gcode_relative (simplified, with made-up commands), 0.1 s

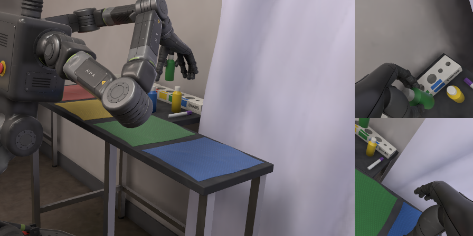R 321 -389 208, 0 0 -100, 100 0 0, 96, tips 15 -12 123, 21 106 124, 4 106 125, -13 107 122, -28 104 102. L 579 -82 184, -1 0 -100, -99 17 1, 30, tips 15 -22 124, 23 -66 125, 7 -68 125, -10 -43 56, -22 -41 51. Base. Camera -506 -1336 445, 65 71 -28, 75 -66 7

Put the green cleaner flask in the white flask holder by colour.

T2 G91 G1 X14.6 Y4.6 Z-2.8 A-0.1 B0.0 C-0.3 S14.8
